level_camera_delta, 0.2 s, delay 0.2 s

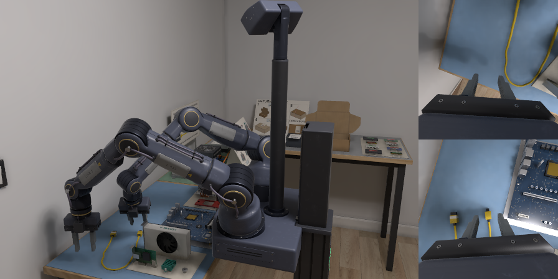R -291 686 1306, 1 91 41, 100 0 -2, 43. L -444 689 1130, 0 100 -3, 100 0 1, 45. Base. Camera 748, -1 26 96, 100 2 0

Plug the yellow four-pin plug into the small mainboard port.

R499513502500500500494 L500499500500500500500 B500500500
